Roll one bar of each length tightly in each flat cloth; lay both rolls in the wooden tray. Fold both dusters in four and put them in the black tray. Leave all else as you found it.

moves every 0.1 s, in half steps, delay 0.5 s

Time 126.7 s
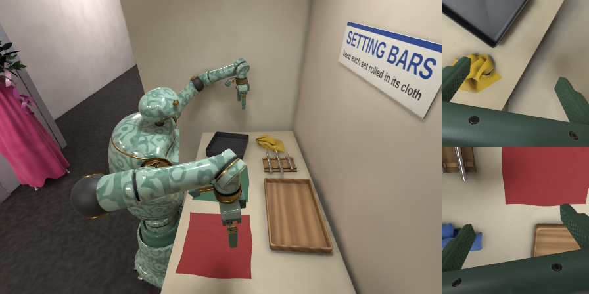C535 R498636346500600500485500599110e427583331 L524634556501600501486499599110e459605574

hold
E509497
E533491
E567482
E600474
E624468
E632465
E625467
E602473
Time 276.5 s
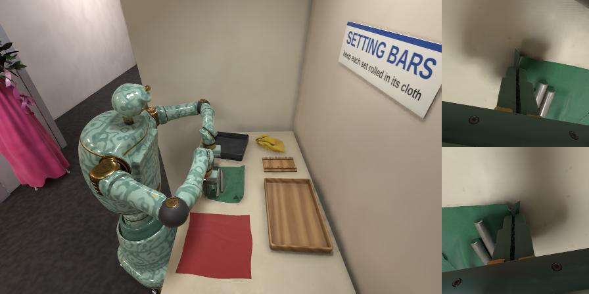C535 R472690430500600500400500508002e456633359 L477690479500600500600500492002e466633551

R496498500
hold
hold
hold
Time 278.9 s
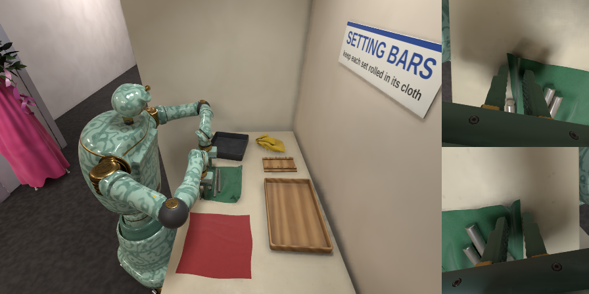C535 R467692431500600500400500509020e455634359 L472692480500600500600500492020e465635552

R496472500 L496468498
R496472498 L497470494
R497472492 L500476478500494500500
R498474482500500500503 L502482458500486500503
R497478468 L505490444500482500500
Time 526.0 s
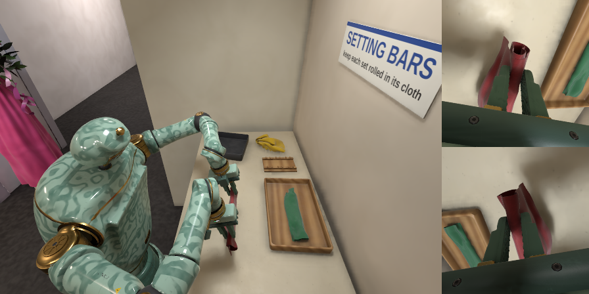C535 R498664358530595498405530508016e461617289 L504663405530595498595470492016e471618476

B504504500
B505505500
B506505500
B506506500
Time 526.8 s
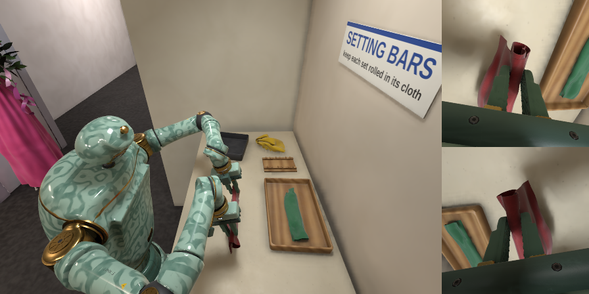C535 R501663360530595498405530508016e463617291 L506663407530595498595470492016e474618478

B507507500
B507506500
B507506500
B506506500
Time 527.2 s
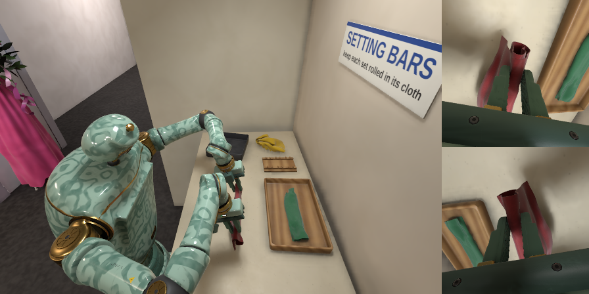C535 R504663363530595498405530508016e466617293 L509663410530595498595470492016e477618481

B504505500
B503504500
B502502500
hold
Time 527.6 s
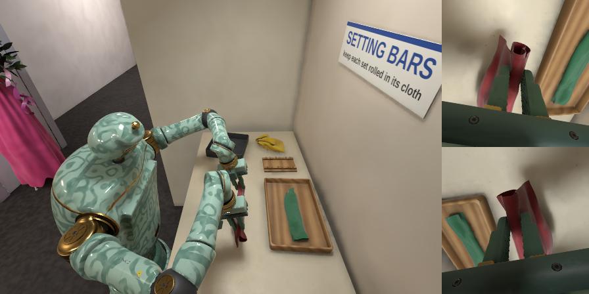C535 R507663365530595498405530508016e469617296 L512663412530595498595470492016e480618483

B501501500
B502501500
B502502500
B503503500
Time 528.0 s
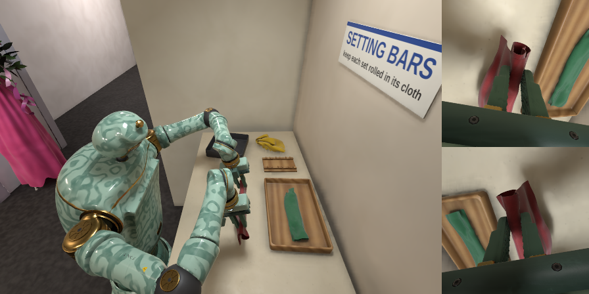C535 R509663367530595498405530508016e471617298 L514663414530595498595470492016e482618485

B504505499
B505506500
B506506500
B507506500
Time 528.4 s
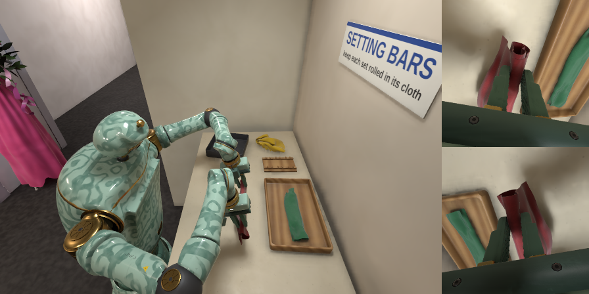C535 R509663368530595498405530508016e472617299 L515663415530595498595470492016e482618486

B507507500
B508508500
B508508500
B507507500
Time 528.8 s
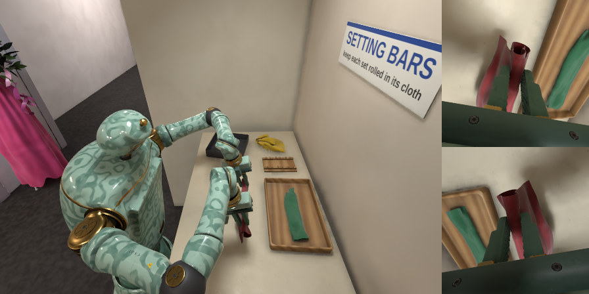C535 R511663369530595498405530508016e474617300 L516663416530595498595470492016e484618487

B506507500
B506507500
B506506500
B505505500
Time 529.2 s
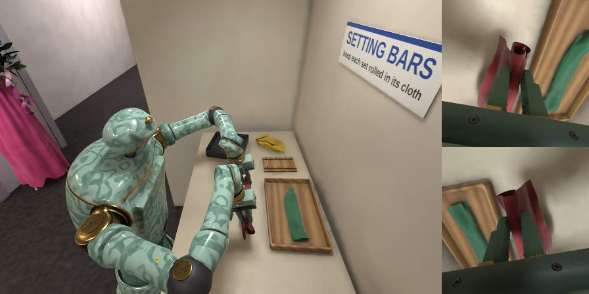C535 R514663372530595498405530508016e477617303 L520663419530595498595470492016e487618490

B504504500
B503502500
B502501500
hold
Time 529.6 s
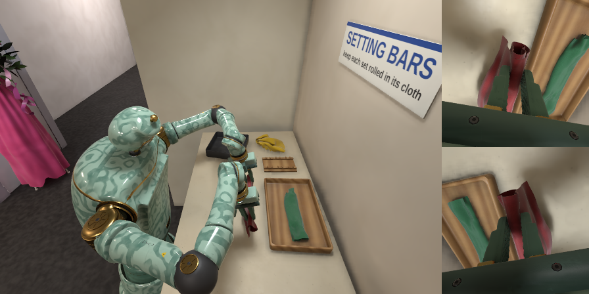C535 R517663375530595498405530508016e480617306 L523663422530595498595470492016e490618493

B502502500
B504504500
B505505500
B504504500
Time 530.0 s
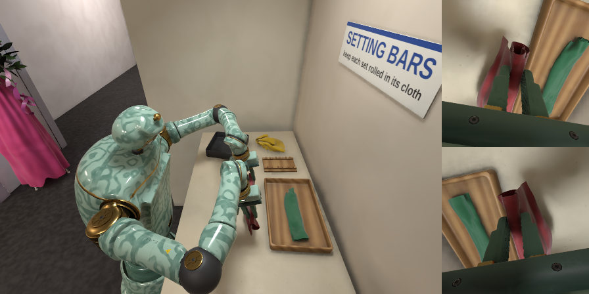C535 R519663376530595498405530508016e482617307 L524663423530595498595470492016e492618495

hold
hold
hold
hold
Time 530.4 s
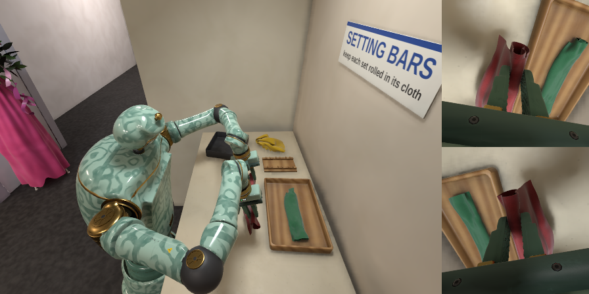C535 R520663377530595498405530508016e483617308 L525663424530595498595470492016e493618495

R498498501 L498498501
hold
hold
hold
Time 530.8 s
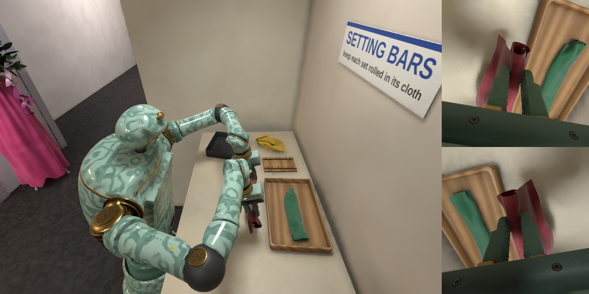C535 R521663378530595498405530508016e484617309 L526663425530595498595470492016e494618496

R498496501
hold
hold
hold
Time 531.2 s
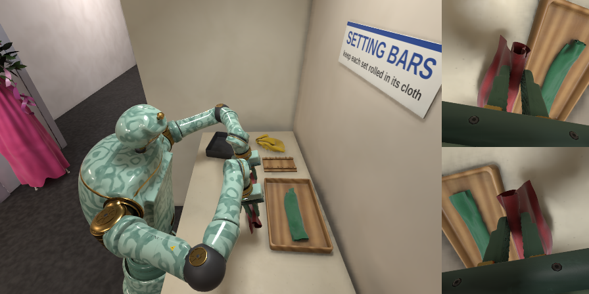C535 R521663378530595498405530508016e484617309 L526663425530595498595470492016e494618496

hold
hold
hold
hold
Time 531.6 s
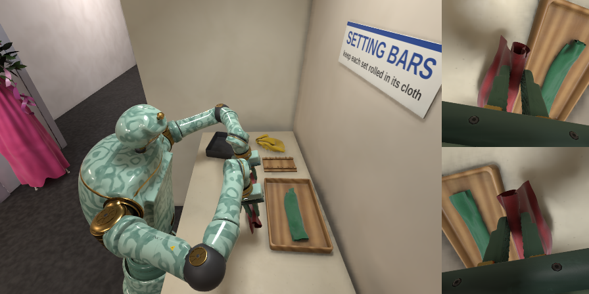C535 R521663378530595498405530508016e484617309 L526663425530595498595470492016e494618496

hold
hold
hold
hold
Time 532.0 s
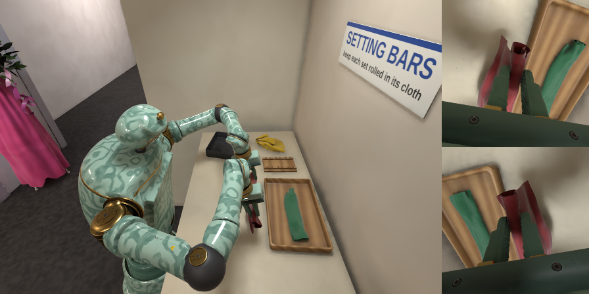C535 R521663378530595498405530508016e484617309 L526663425530595498595470492016e494618496

hold
hold
R518496498 L521496500
R539496498501500497500 L541496497499500498500
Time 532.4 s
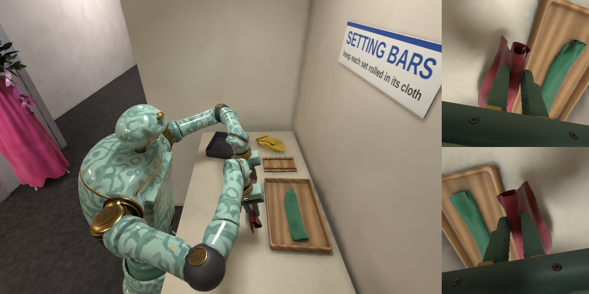C535 R521663378530595498405530508016e484617309 L526663425530595498595470492016e494618496

R549498497 L552498498
R549498497501500496500 L552498498501500496500
R549496497 L550496498
R549496497499500496500 L549496497501500496500
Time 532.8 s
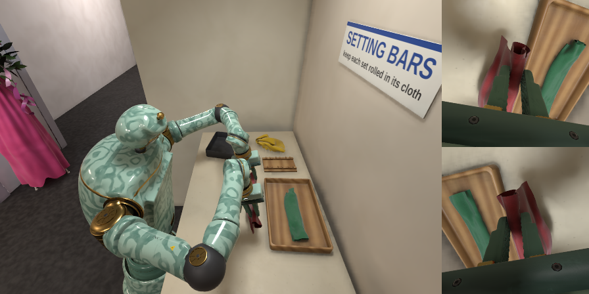C535 R521663378530595498405530508016e484617309 L527663425530595498595470492016e494618496

R549496497499500496500 L550496498499500496500
R550496498 L550496498499500496500
R547496497501500496500 L550496498499500496500
R547496497 L549498497501500496500
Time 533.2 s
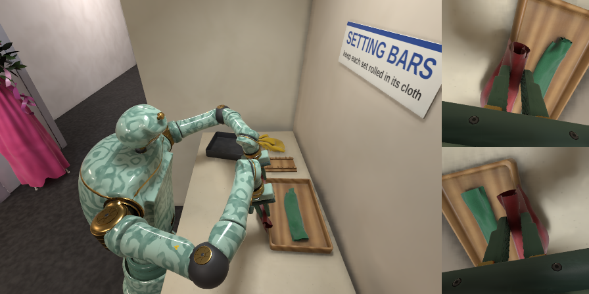C535 R532663378531595499405531509016e486619311 L538663424531595498595469491016e496619493

R551496496500500494500 L549498497501500496500
R551498496500500494500 L550498498500500494500
R551500496499500492500 L552498498499500492500
R551498496499500492500 L551500496499500492500
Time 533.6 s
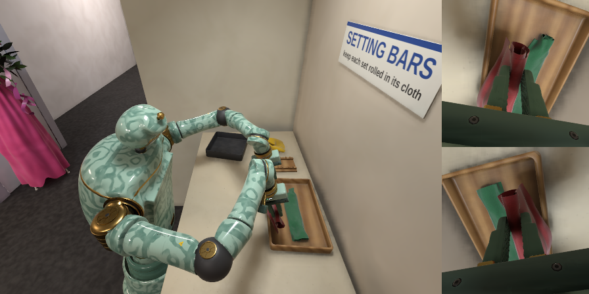C535 R543663377532595498406532509016e488622316 L549663424533595498594467491016e497619489

R551498496499500492500 L549500497500500494500
R549500497499500492500 L549500497500500494500
R551500496 L549500497499500492500
R551498496499500492500 L549500497499500492500
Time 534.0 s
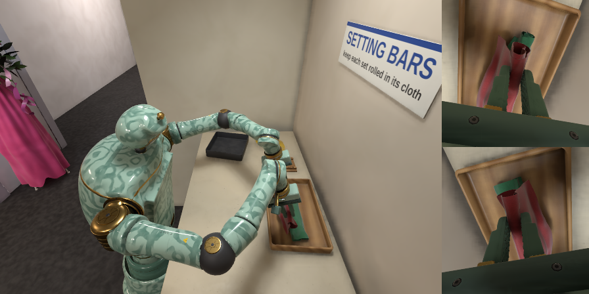C535 R554664377535594498407535509016e490624320 L560663423535594498593465491016e499620484

R551498496499500492500 L552498498499498492500
R549500495499500492500 L549500497
R547508495499500492500 L546510498499500492500
R542518495497500490500 L544520498499500490500
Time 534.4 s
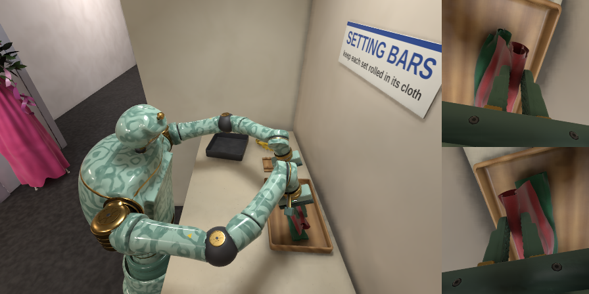C535 R566665376539592498408539509016e492626328 L572664423539592498591461490016e500622476

R532528496498500492500 L534530500499500492500
R524532496498500494500 L521534500
R511522496 L511522501
R501504497499500496500
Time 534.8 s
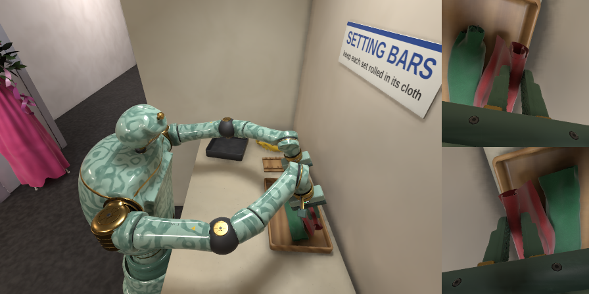C535 R577666376543590498410543509016e494628336 L583666422543590498590457491016e501624466

R497494499
L496494501
hold
hold
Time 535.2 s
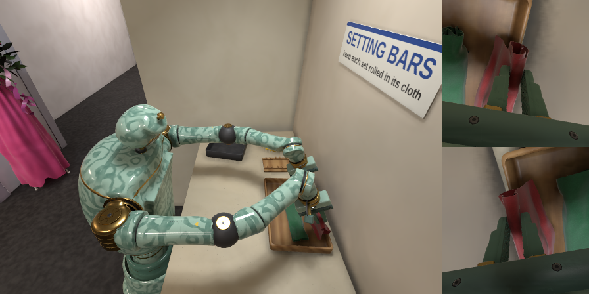C535 R583673375546589498412546509016e494631341 L589672422546589497588454491016e501628460

hold
R487494500 L488496502
R479496499 L480498502
R475498500 L473498502
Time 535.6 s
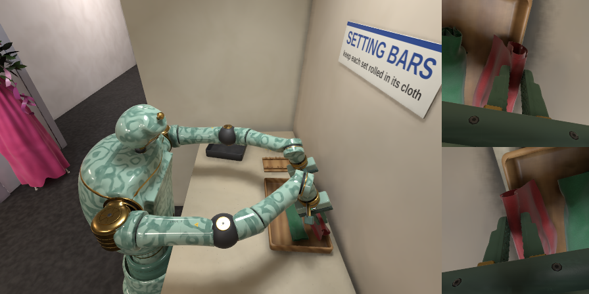C535 R583673375547588498412547508016e494631340 L589672422546589497588454491016e501628460

R475498500 L473498502
R473498500 L473498502
R473498500 L473498502
R473500500 L474498504
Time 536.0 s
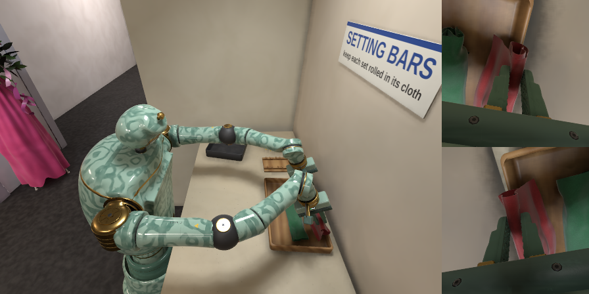C535 R581673375547588497412547508016e494631339 L587672422546589497588454491016e501628462

R475498500 L473498502
R475498500 L474500504
R473498500 L474500504
R473500500 L474500504
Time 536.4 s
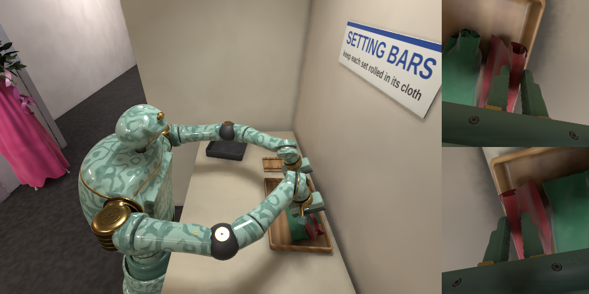C535 R576673376547588497412547508016e493632333 L582673422546589497588454491016e501628469

R474500498 L473500502
R475502500 L474502504
R477502499 L474504504
R477504499 L476504504
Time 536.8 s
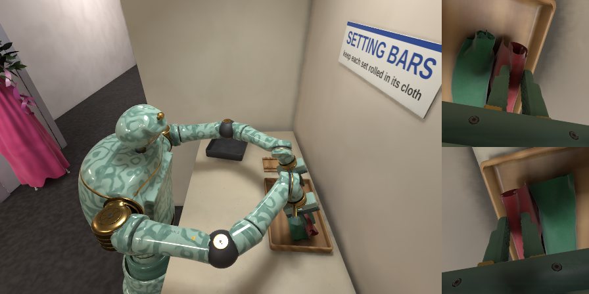C535 R571673376547588498412547508016e492633328 L578673422546589497588454491016e501628474

R475504500 L476504504501498497500
R475506500 L474504504
R475504500 L474504504
R475504500 L476504504
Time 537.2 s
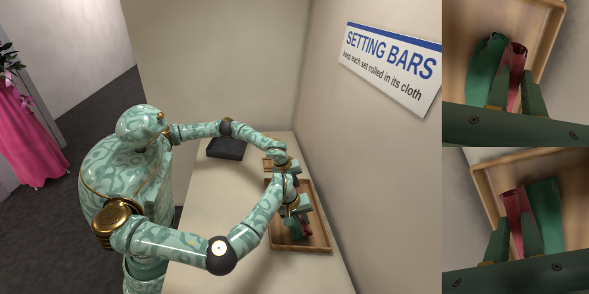C535 R566675376547588498412547509016e491634324 L573674422546589497588454491016e500629479

R477504499 L476504504
R475504500 L473504502
R477502499 L476502504
R483498499 L484500503
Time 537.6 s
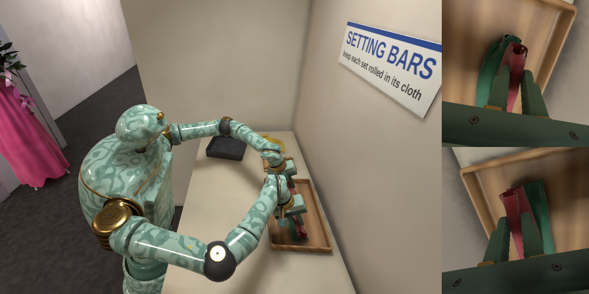C535 R562676376547588498412547508016e490635321 L568676423547588497588453491016e500629483

hold
R497498499
L499496503500500500500
hold
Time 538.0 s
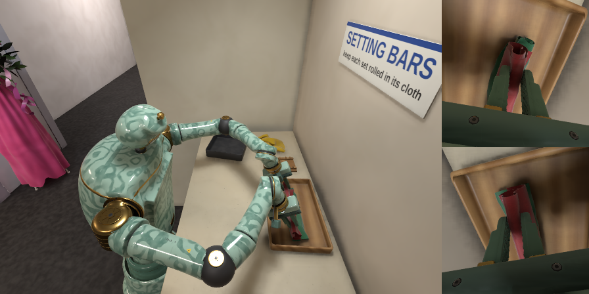C535 R557678376547588498412547508016e489635319 L563678423547588497588453491016e499630486

hold
hold
L496498501
R493498498 L492498502
